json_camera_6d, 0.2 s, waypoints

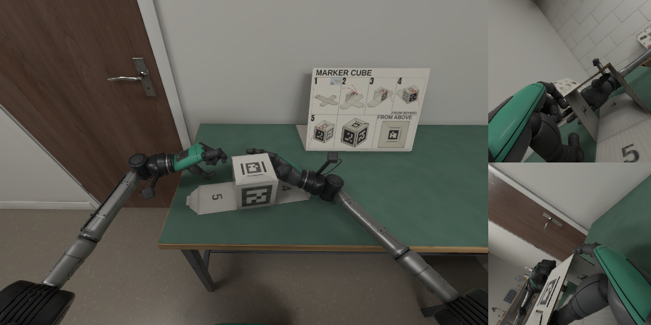R 33 15 519, -96 11 -25, -26 -65 72, 96, tips 20 -13 123, 23 120 117, 4 139 114, -16 134 108, -37 117 92. L -70 18 544, 77 33 54, -60 66 45, 28, tips 17 -18 106, 16 -77 108, 6 -44 75, -10 -40 67, -21 -39 60. Base. Head 0 34. Camera 1258, 0 -72 -69
{"right": {"position": [0.033, 0.015, 0.519], "rotation": [0.085, -0.755, -0.650, -0.263, -0.646, 0.717], "gripper": 0.096, "thumb": [0.020, -0.013, 0.123], "index": [0.023, 0.120, 0.117], "middle": [0.004, 0.139, 0.114], "ring": [-0.016, 0.134, 0.108], "little": [-0.037, 0.117, 0.092]}, "left": {"position": [-0.070, 0.018, 0.544], "rotation": [0.211, 0.672, -0.710, -0.598, 0.663, 0.450], "gripper": 0.028, "thumb": [0.017, -0.018, 0.106], "index": [0.016, -0.077, 0.108], "middle": [0.006, -0.044, 0.075], "ring": [-0.010, -0.040, 0.067], "little": [-0.021, -0.039, 0.060]}, "base": [0.000, 0.000, 0.000], "head": [0.001, 0.592]}

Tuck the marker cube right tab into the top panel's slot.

{"right": {"position": [0.034, 0.021, 0.512], "rotation": [0.085, -0.756, -0.649, -0.263, -0.645, 0.717], "gripper": 0.096, "thumb": [0.020, -0.012, 0.123], "index": [0.023, 0.120, 0.117], "middle": [0.004, 0.140, 0.114], "ring": [-0.016, 0.134, 0.108], "little": [-0.037, 0.118, 0.092]}, "left": {"position": [-0.070, 0.017, 0.544], "rotation": [0.208, 0.672, -0.711, -0.597, 0.663, 0.452], "gripper": 0.027, "thumb": [0.016, -0.018, 0.106], "index": [0.016, -0.077, 0.108], "middle": [0.005, -0.044, 0.074], "ring": [-0.010, -0.041, 0.066], "little": [-0.022, -0.039, 0.060]}, "base": [0.000, 0.000, 0.000], "head": [0.003, 0.592]}
